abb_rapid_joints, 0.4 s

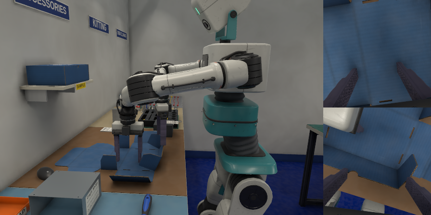R joints 82 23 -96 119 80 -87 85, 321 -48 91, -1 -1 -100, 20 -98 1, 128. L joints 81 14 -104 84 83 -74 -19, 457 34 15, 0 0 -100, -100 1 0, 85. Torso joints 389. Base. Camera 244 946 449, 8 -97 -21, -100 -8 1
T_ROB_R: MoveAbsJ [82.5,23.0,-95.5,119.0,80.4,-86.7,85.1], vmax, fine, tool0;
T_ROB_R: g_MoveTo 127.9;
T_ROB_L: MoveAbsJ [80.8,14.4,-103.5,84.0,82.6,-73.6,-18.6], vmax, fine, tool0;
T_ROB_L: g_MoveTo 85.3;
Set_torso [388.7];
Set_base [0.0,0.0,0.0];

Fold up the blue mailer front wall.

T_ROB_R: MoveAbsJ [81.5,23.1,-96.1,113.4,79.2,-85.0,78.3], vmax, fine, tool0;
T_ROB_R: g_MoveTo 128.0;
T_ROB_L: MoveAbsJ [79.9,14.3,-104.1,83.3,82.1,-72.6,-18.8], vmax, fine, tool0;
T_ROB_L: g_MoveTo 85.8;
Set_torso [387.6];
Set_base [-0.1,0.0,0.0];
